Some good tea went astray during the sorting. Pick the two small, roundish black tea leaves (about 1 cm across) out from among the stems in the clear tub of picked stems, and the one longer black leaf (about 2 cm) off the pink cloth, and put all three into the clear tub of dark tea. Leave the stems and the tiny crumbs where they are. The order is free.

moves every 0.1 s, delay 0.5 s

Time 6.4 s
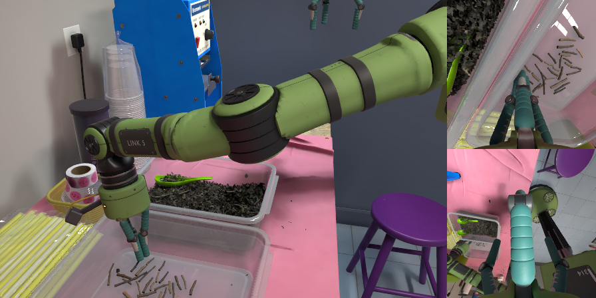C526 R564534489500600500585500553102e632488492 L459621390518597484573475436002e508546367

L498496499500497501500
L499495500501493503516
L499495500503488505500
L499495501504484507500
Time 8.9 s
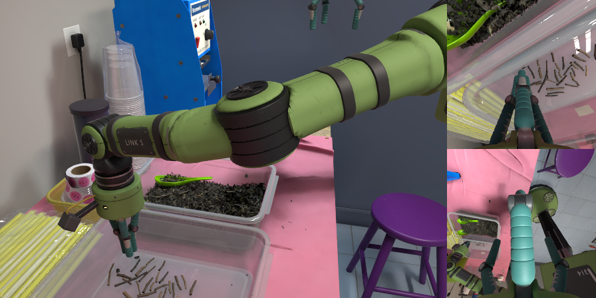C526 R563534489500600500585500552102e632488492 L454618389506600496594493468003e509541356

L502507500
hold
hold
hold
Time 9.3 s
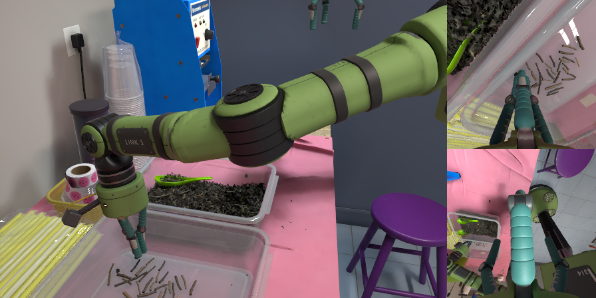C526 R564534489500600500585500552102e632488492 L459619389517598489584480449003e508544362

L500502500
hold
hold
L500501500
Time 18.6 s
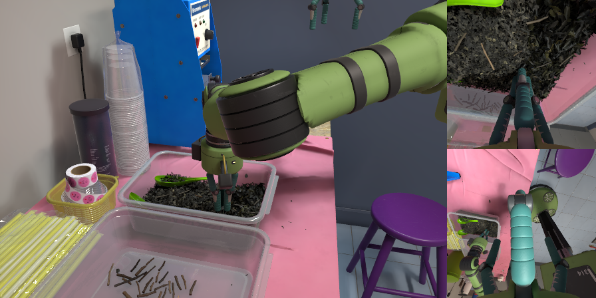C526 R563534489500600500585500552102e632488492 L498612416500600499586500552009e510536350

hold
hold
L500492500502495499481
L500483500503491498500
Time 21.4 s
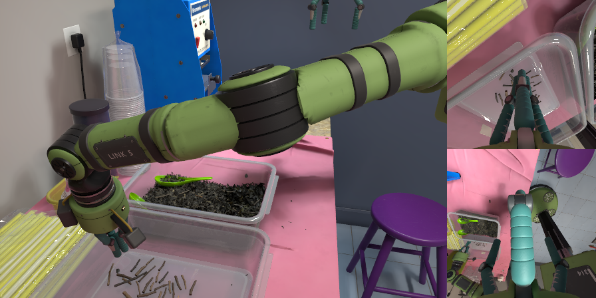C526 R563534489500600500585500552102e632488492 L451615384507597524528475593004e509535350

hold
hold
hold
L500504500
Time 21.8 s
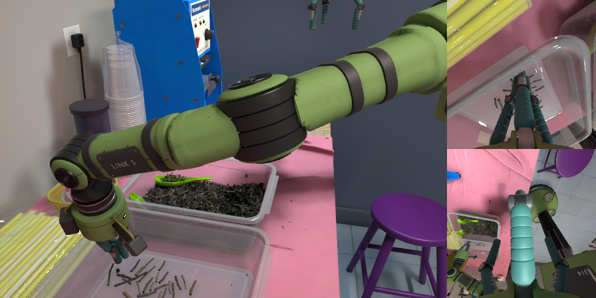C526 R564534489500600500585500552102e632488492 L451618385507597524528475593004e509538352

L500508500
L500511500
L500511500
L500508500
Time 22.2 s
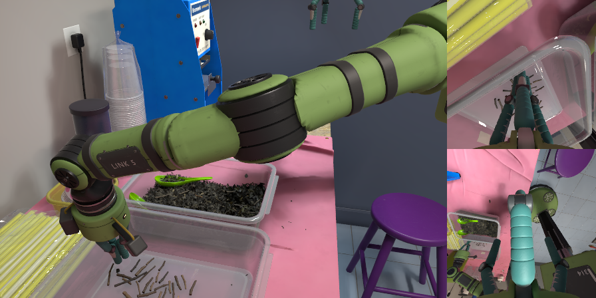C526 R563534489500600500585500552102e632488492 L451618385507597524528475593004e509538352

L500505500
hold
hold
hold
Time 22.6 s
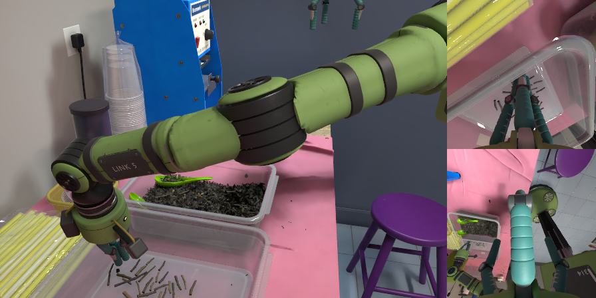C526 R564534489500600500585500552102e632488492 L451619385507597524528475593004e509539352

hold
hold
hold
L500501500
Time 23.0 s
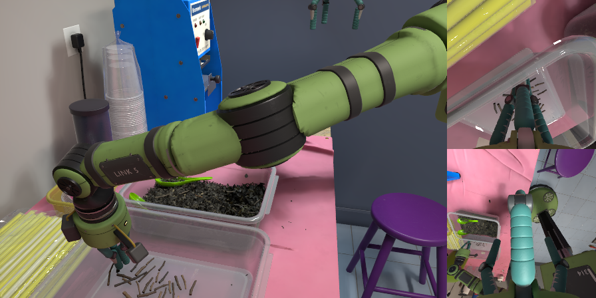C526 R564534489500600500585500552102e632488492 L451621385507597524528475593003e510540353

L501501503
L502501507
L503501510
L503501512
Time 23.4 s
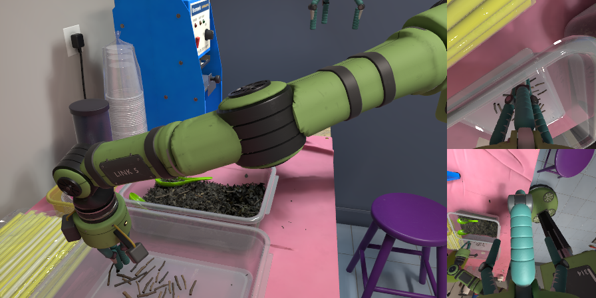C526 R564534489500600500585500553102e632488492 L451621385507597524528475593003e509540353

L504501513
L504501513
L504501512
L503501511
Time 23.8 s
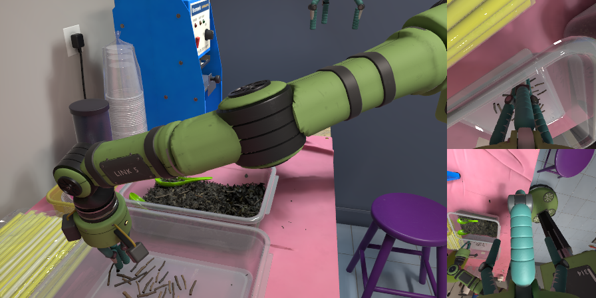C526 R564534489500600500585500552102e632488492 L451621385507597523528476593004e510540353

L502499508499500500500
L501496505497500500514
L500493500492500502500
L498491495487500504500
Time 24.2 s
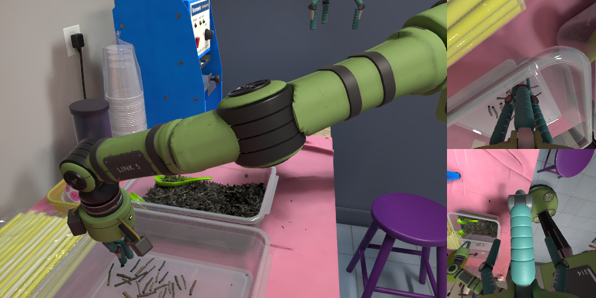C526 R564534489500600500585500552102e632488492 L452621388507597523528476593003e509540353

L498494492483500505500
L498497492482500505500
L498499494486500504500
hold
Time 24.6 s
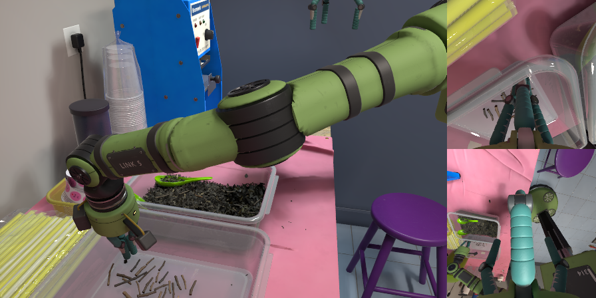C526 R564534489500600500585500552102e632488492 L453621391507597522528477593005e509540353

hold
hold
hold
hold
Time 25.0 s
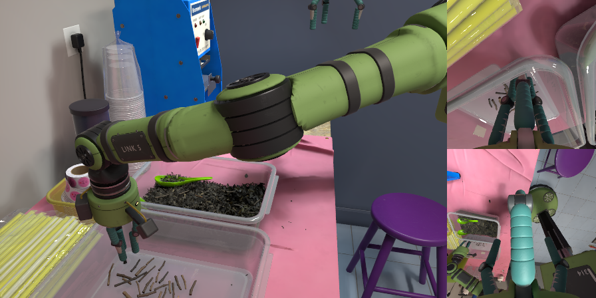C526 R564534489500600500585500552102e632488492 L453619389502600507528492596017e509538354

hold
hold
hold
L500504497500495500497
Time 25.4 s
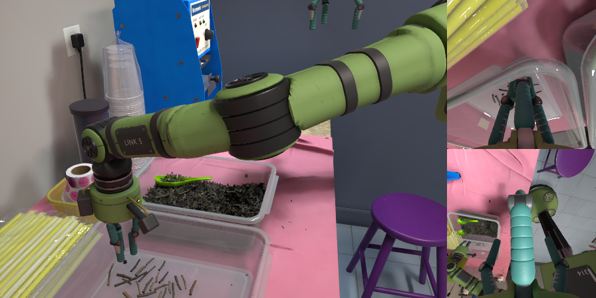C526 R563534489500600500585500553102e632488492 L452619389500600500529500596018e508538354

L499509494500491500500
L499513494500489500500
L499513496500491500500
L500509498500494500500
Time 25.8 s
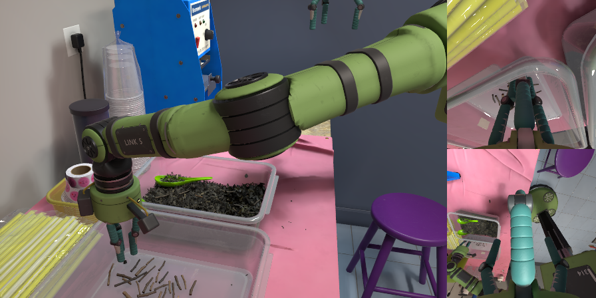C526 R563534489500600500585500553102e632488492 L452619389500600500529500596018e508538355

hold
hold
hold
hold
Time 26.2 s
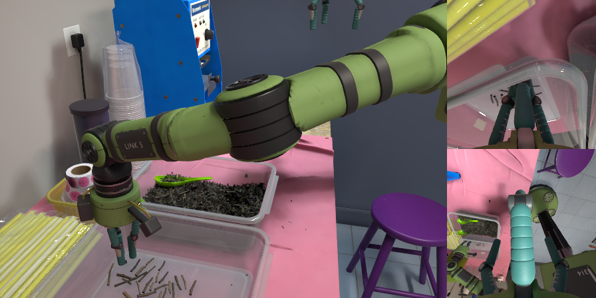C526 R564534489500600500585500552102e632488492 L452621387500600500522500598015e509539355

L501503500500500500496
hold
hold
hold
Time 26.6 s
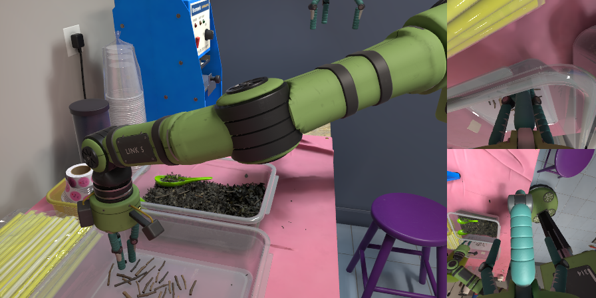C526 R564534489500600500585500552102e632488492 L452622387500600500517500599014e509540355

hold
L500503500500500500497
hold
hold
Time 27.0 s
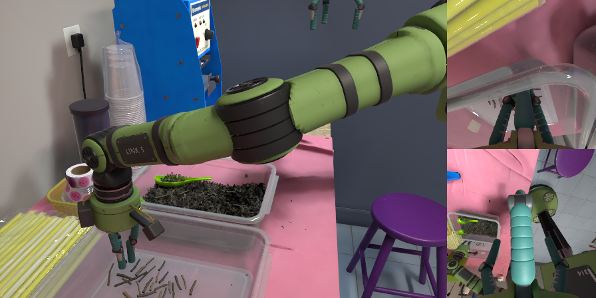C526 R564534489500600500585500552102e632488492 L452622387500600500517500599011e509540355

hold
hold
L499502500500500500496
L499500500
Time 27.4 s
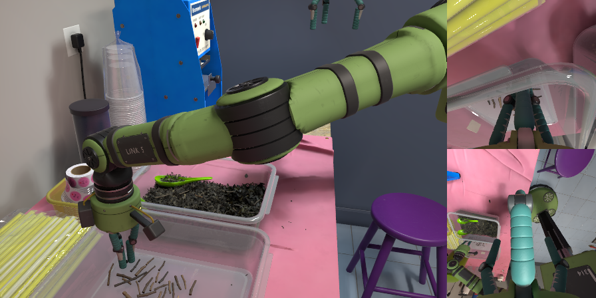C526 R564534489500600500585500552102e632488492 L452622387500600500517500599008e509540355

L499495500
L500489500500500500509
L500481500
L501479500
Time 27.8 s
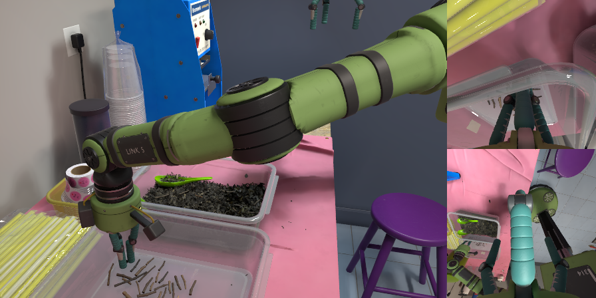C526 R564534489500600500585500552102e632488492 L452622387500600500517500599008e509540355

L500484500
L500491500
hold
hold
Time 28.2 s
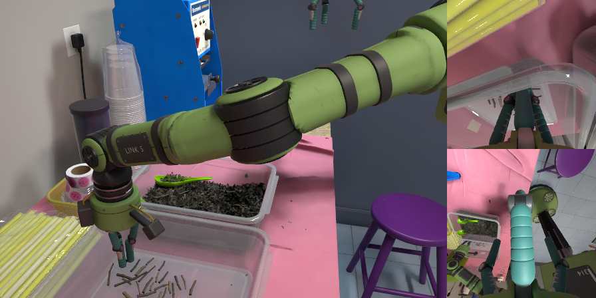C526 R563534489500600500585500552102e632488492 L452622387500600500516500599007e509539354

hold
hold
hold
hold
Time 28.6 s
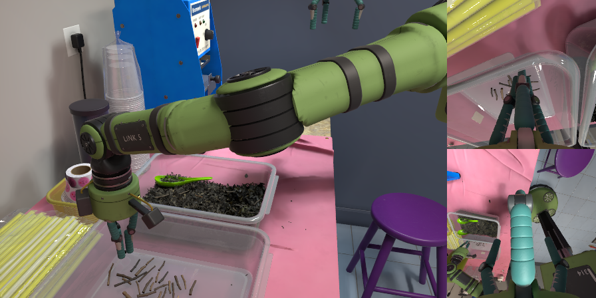C526 R564534489500600500585500552102e632488492 L452616387500600500516500599008e509536353

hold
hold
hold
L500490500
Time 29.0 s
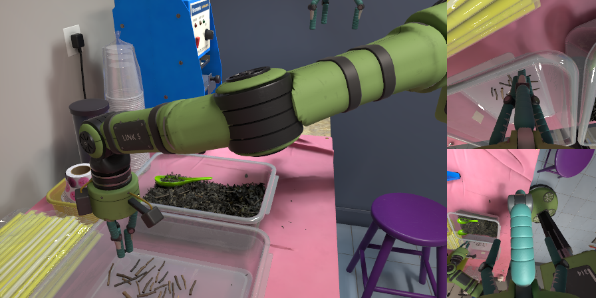C526 R564534489500600500585500553102e632488492 L452616387500600500516500599008e509536353

L500479500
L500463500
L502453501
L510449507500497499500
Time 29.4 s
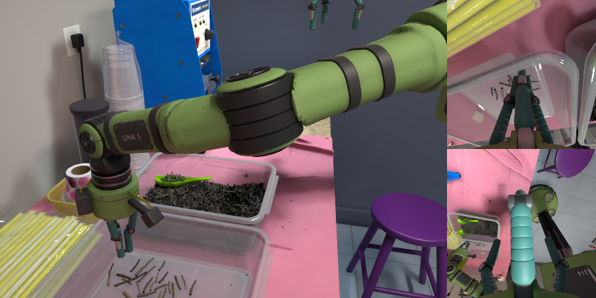C526 R563534489500600500585500553102e632488492 L452616387500600500516500599008e509536353

L520451514500494499500
L534465524500491499500
L546479531500489500500
L554492537500489499500
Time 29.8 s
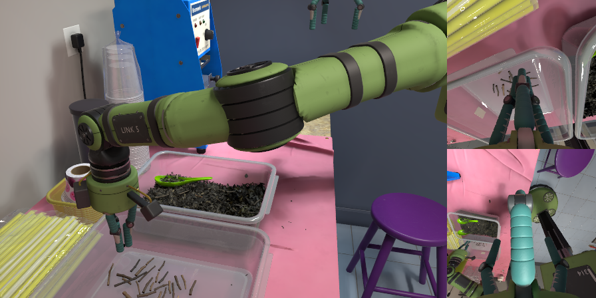C526 R563534489500600500585500552102e632488492 L452611387500600500516500599008e509533351

L557498539500489499500
L558500540500489499500
L558501540500488499500
L558501540500488499500
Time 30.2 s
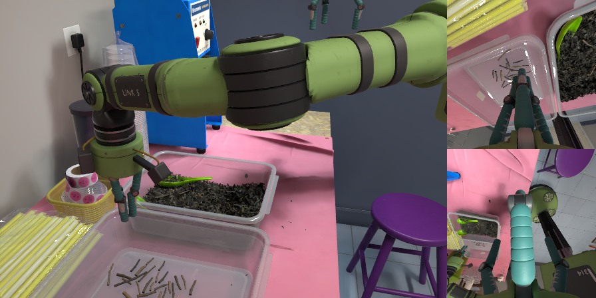C526 R563534489500600500585500552102e632488492 L456596390500600500512500599008e509524347

L557502540500488500500
L551512536500489500500
L544525530501489500500e495525518
L530537520501491499500e497524515
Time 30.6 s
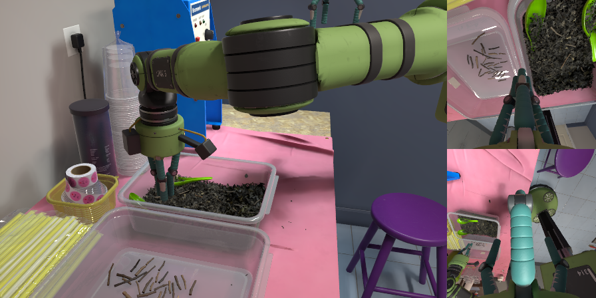C526 R564534489500600500585500552102e632488492 L473594402500600500500500600008e510521345

L516542511501492500500
L507539505
L502533501
L501521500500499500500
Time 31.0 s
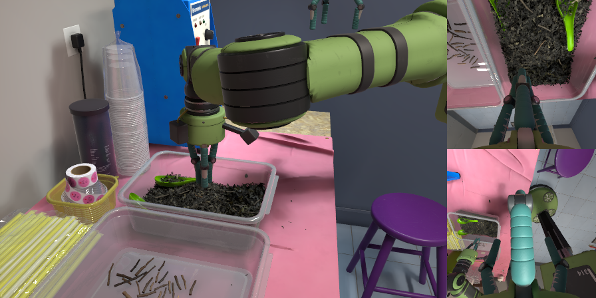C526 R564534489500600500585500552102e632488492 L491595414499600499487501599008e509526348

hold
hold
hold
hold
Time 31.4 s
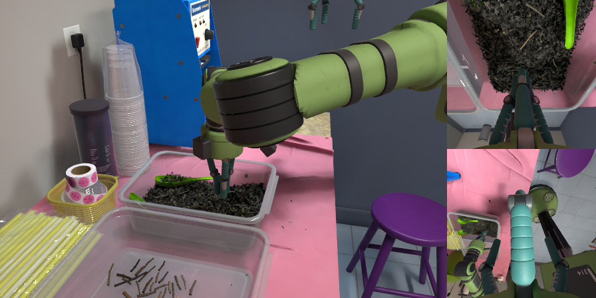C526 R563534489500600500585500552102e632488492 L498607419500600500478500598008e508533352

hold
hold
hold
hold
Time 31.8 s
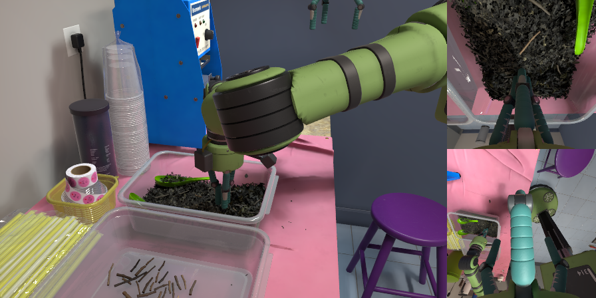C526 R563534489500600500585500552102e632488492 L498612419500600500477500597008e509536352

hold
L500500500500500500518
hold
hold
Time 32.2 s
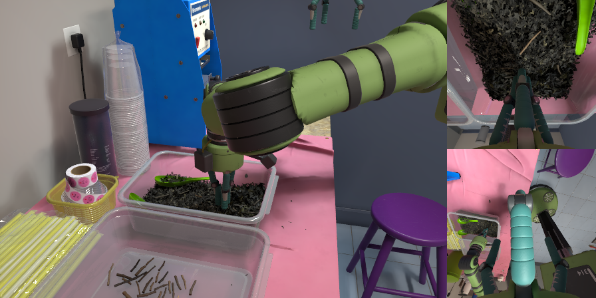C526 R563534489500600500585500552102e632488492 L498612419500600500477500597008e509536352

hold
hold
hold
hold
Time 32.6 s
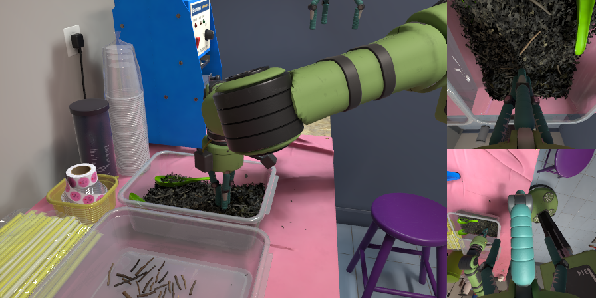C526 R564534489500600500585500552102e632488492 L498612419500600500477500597008e509536352

hold
L500491500500496500504
L500480500500492500500
L500466502500488500500
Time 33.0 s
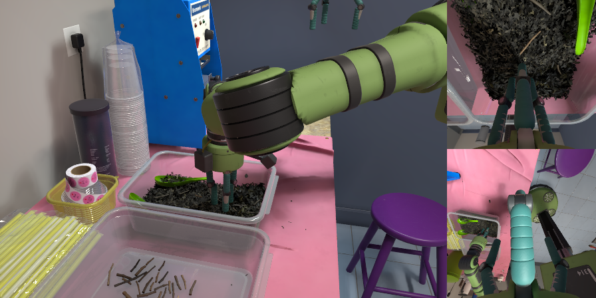C526 R564534489500600500585500552102e632488492 L498612419500600500477500597026e509536352

L502457506500486500500
L506456522500486500500
L512462539500486500500
L517474556500486500500
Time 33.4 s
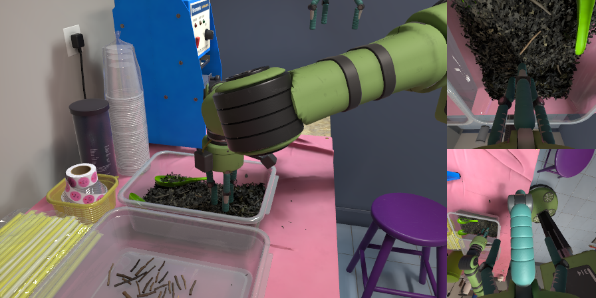C526 R563534489500600500585500552102e632488492 L498612419500600500477500597026e509536352

L520486566500486500500
L522494572500486500500
L523499574500486500500
L524501575500486500500
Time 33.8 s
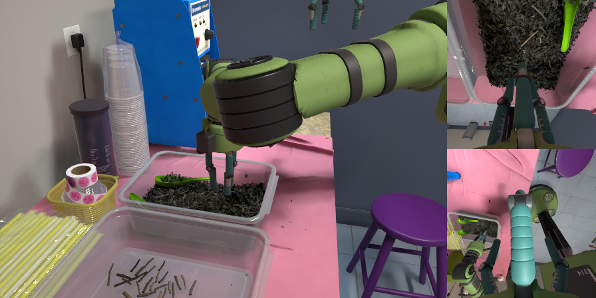C526 R564534489500600500585500552102e632488492 L499600421500600500464500593030e508533352

L524505572500486500500
L521519563500486501500
L516534550500486501500
L510546532500486501500e516517527
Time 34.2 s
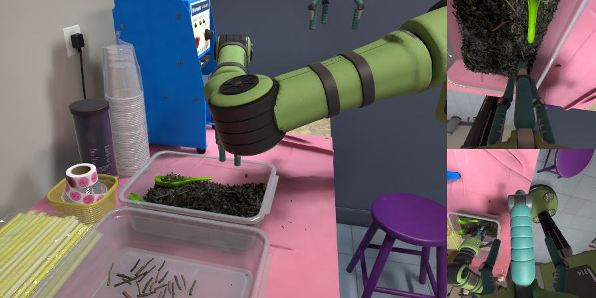C526 R563534489500600500585500553102e632488492 L504594439500600500450500587030e507544369

L505549516501487500500
L502544505501490500500
L500535501
L500523499
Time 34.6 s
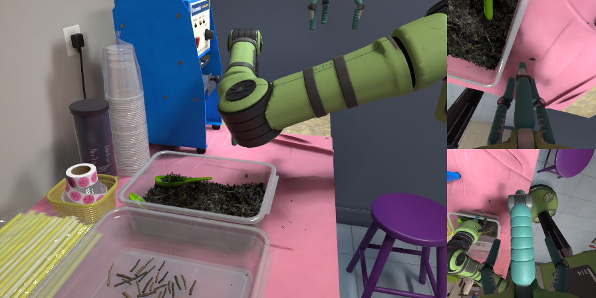C526 R564534489500600500585500552102e632488492 L512595461501600500438501578030e511551393

hold
hold
L500502500
hold
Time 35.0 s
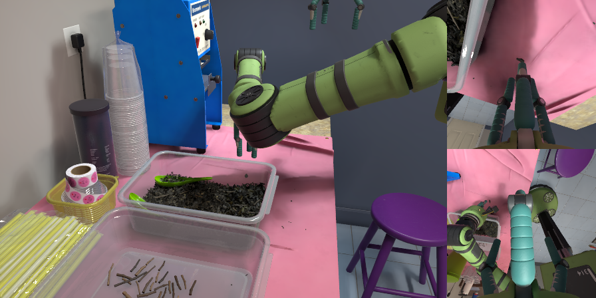C526 R564534489500600500585500552102e632488492 L514609469500600499427501569030e515557400

hold
L500500500
hold
hold
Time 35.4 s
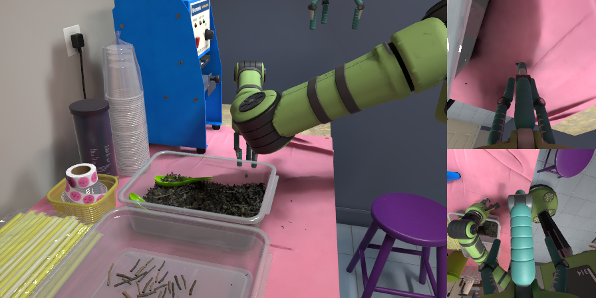C526 R564534489500600500585500552102e632488492 L514615469500600500426500567030e516559399

L500506500500499500492
L499512500
L499519501500498500500
L499522501
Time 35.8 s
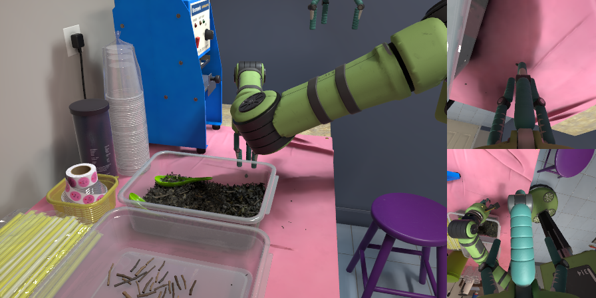C526 R563534489500600500585500552102e632488492 L514615469500600500426500567030e516559399

L500521501
L500518500
hold
L500506500
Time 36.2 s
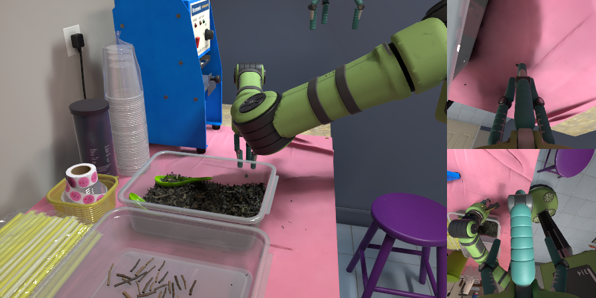C526 R564534489500600500585500552102e632488492 L514616469500600500425500567022e517559399

hold
hold
hold
L500503500500500500493
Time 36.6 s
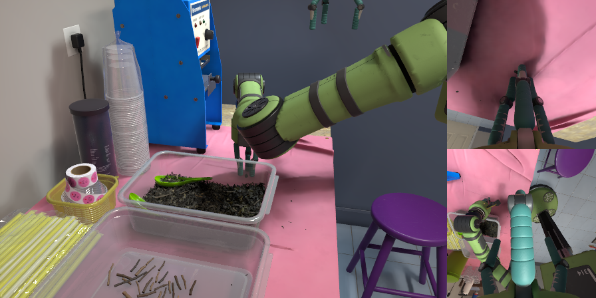C526 R563534489500600500585500553102e632488492 L514622469500600500425500566022e518561400

hold
hold
hold
L500502500500500500495
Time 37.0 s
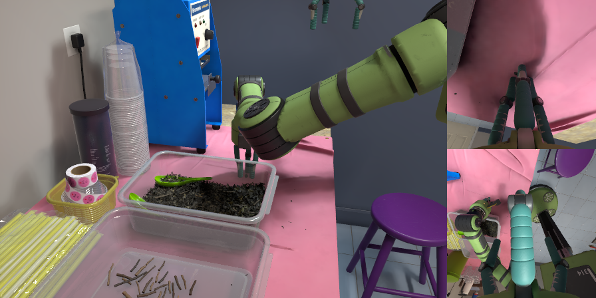C526 R564534488500600500585500553102e632488492 L514623469500600500424500566022e519562400

hold
hold
hold
hold
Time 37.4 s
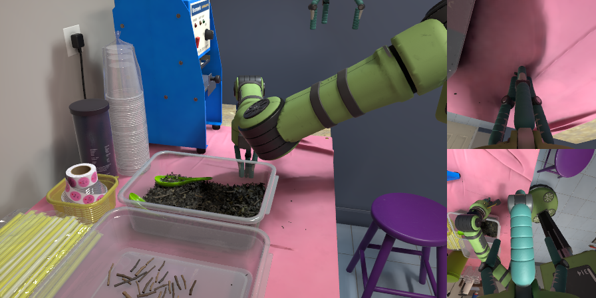C526 R564534488500600500585500552102e632488492 L514623469500600500424500566015e519562400

L500498500
L500493500
L500486500
L499479500
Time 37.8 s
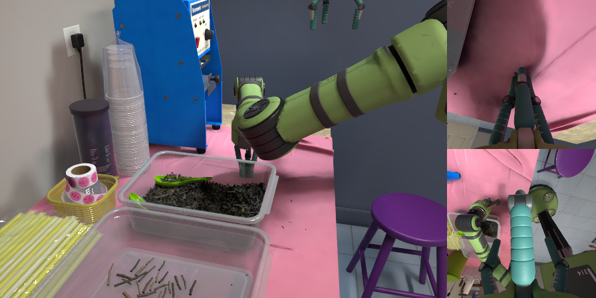C526 R564534489500600500585500552102e632488492 L514623469500600500424500566012e519562400

L500481500
L500487500
L500494500
hold
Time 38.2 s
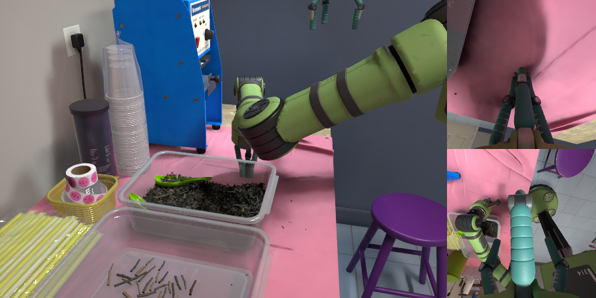C526 R563534489500600500585500552102e632488492 L514623469500600500425500566012e519562400

hold
hold
hold
hold
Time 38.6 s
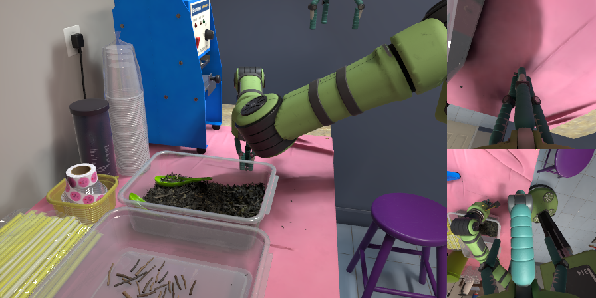C526 R564534489500600500585500552102e632488492 L514617469500600500425500566012e517560399

hold
L500491500
L500480500
L500467500
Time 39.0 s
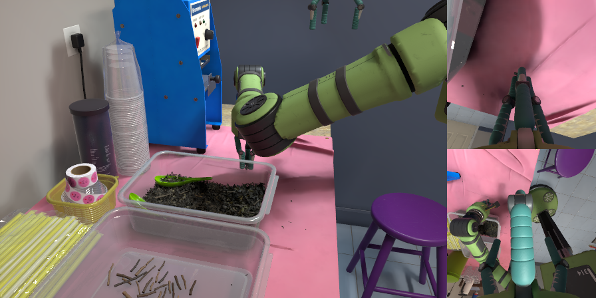C526 R563534489500600500585500552102e632488492 L514617469500600500424500566012e517560399

L499457499
L498450494e488480498
L496448486
L492459470
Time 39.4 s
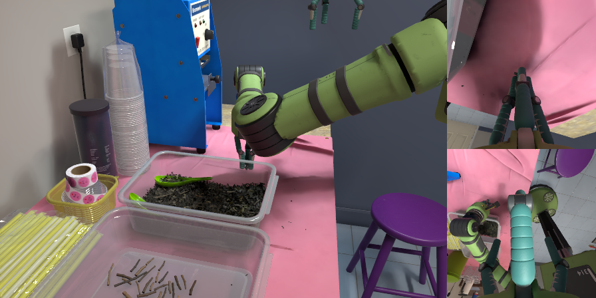C526 R563534489500600500585500553102e632488492 L514617469500600500425500566012e517560399

L488474455
L485488444
L484495438
L484498436
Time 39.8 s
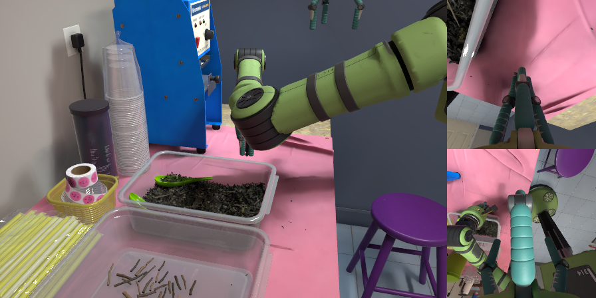C526 R564534489500600500585500552102e632488492 L514607469500600500424500565012e515556399

L484499436
L483500436
L484503438
L486515446
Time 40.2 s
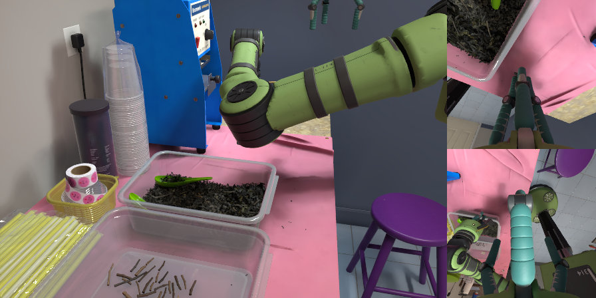C526 R564534489500600500585500552102e632488492 L511595458500600501424499565012e510551389

L489528457
L493538473
L496541486
L498537494
